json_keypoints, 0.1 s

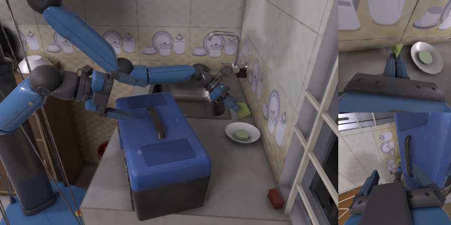R 546 252 270, 40 84 -37, -16 -34 -93, 94. L 546 753 54, 77 30 -56, 40 -92 5, 8. Camera 1089 -86 616, -65 55 -52, 65 76 0
{"right": {"points": [498.5, 151.0, 314.7, 555.4, 270.8, 322.6, 536.8, 232.4, 216.9]}, "left": {"points": [453.1, 716.4, 121.3, 551.1, 740.0, 54.8, 540.0, 765.5, 53.3]}}

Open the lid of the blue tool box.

{"right": {"points": [497.9, 150.8, 313.3, 554.8, 270.6, 321.2, 536.2, 232.1, 215.5]}, "left": {"points": [453.3, 716.6, 126.8, 550.8, 741.3, 60.2, 540.7, 764.7, 58.9]}}
